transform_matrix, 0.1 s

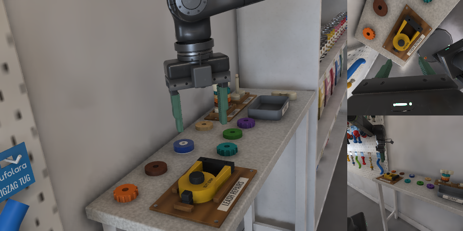R 399 308 178, 0 0 -100, -47 -88 0, 74. Base. Camera -70 715 416, 76 -56 -34, -62 -78 -11
matrix: 0.883 -0.470 -0.003 0.399 -0.470 -0.883 -0.003 0.308 -0.001 0.005 -1.000 0.178; gripper: 0.074
base: 0.000 0.000 0.000

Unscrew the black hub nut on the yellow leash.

matrix: 0.656 -0.755 -0.005 0.415 -0.755 -0.656 -0.003 0.308 -0.001 0.005 -1.000 0.168; gripper: 0.050
